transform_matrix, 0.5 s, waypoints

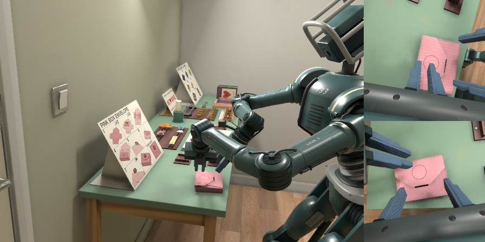R 431 -14 80, 54 2 -84, 3 -100 0, 74. L 500 16 75, 0 -50 -87, -100 1 0, 14. Base. Camera 502 1166 597, 6 -96 -29, -100 -7 4
right matrix: 0.839 0.028 0.543 0.431 0.024 -1.000 0.016 -0.014 0.543 0.000 -0.840 0.080; gripper: 0.074
left matrix: -0.009 -1.000 0.000 0.500 -0.866 0.008 -0.500 0.016 0.500 -0.005 -0.866 0.075; gripper: 0.014
base: 0.000 0.000 0.000

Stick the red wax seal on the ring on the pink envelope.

right matrix: 0.818 0.338 0.466 0.430 0.296 -0.941 0.163 -0.131 0.494 0.004 -0.869 0.088; gripper: 0.056
left matrix: -0.009 -1.000 0.003 0.490 -0.866 0.006 -0.500 0.120 0.500 -0.007 -0.866 0.117; gripper: 0.060
